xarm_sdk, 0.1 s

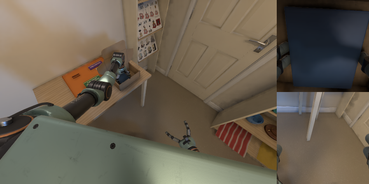R 297 -222 -1, 78 37 -50, 56 -77 31, 126, tips 0 -75 146, 12 74 147, -12 74 147. L 642 268 19, 0 -1 -100, -83 56 -1, 103, tips 0 63 145, 12 -57 146, -12 -57 146. Base. Head 12 58. Camera 120 14 685, 52 11 -85, 21 -98 0
right.set_servo_cartesian([297.3, -222.3, -1.0, 148.0, -54.0, 63.2])
right.set_gripper_position(850)
right.move_thumb(0.0, -74.9, 145.6)
right.move_index(11.5, 73.6, 146.7)
right.move_middle(-11.5, 73.6, 146.7)
left.set_servo_cartesian([642.4, 268.2, 18.7, -179.7, -0.1, -124.1])
left.set_gripper_position(695)
left.move_thumb(0.0, 63.2, 145.0)
left.move_index(11.5, -57.0, 146.5)
left.move_middle(-11.5, -57.0, 146.2)
base.move(0.0, 0.0, 0.0)
head.move(12.0, 58.0)

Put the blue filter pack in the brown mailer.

right.set_servo_cartesian([297.3, -222.3, -0.9, 147.8, -54.0, 63.3])
left.set_servo_cartesian([642.6, 267.8, 31.3, -179.8, -0.1, -124.1])
left.set_gripper_position(734)
left.move_thumb(0.0, 66.6, 145.0)
left.move_index(11.5, -60.5, 146.5)
left.move_middle(-11.5, -61.0, 146.3)
base.move(0.2, -0.1, 0.0)
